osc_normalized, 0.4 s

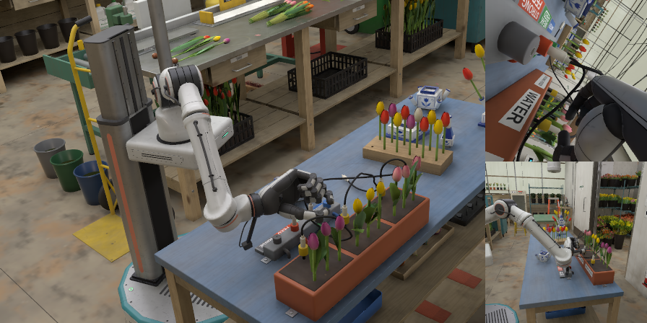R 750 -335 151, 99 9 -9, -9 99 8, 11, tips 24 44 155, 25 90 157, 9 61 105, -14 57 94, -31 56 84. Base. Camera 1178 -1551 997, -43 77 -47, 89 44 -11

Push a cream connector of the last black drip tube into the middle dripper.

[-0.251, 0.394, -0.051, 0.076, 0.325, 0.132, 0.84, 0.000, 0.000, 0.000, 0.000, 0.000, 0.000, 0.000, 0.000, 0.000, 0.000, 0.000, 0.000, 0.003, -0.007, 0.007, 0.000, 0.000, 0.000]
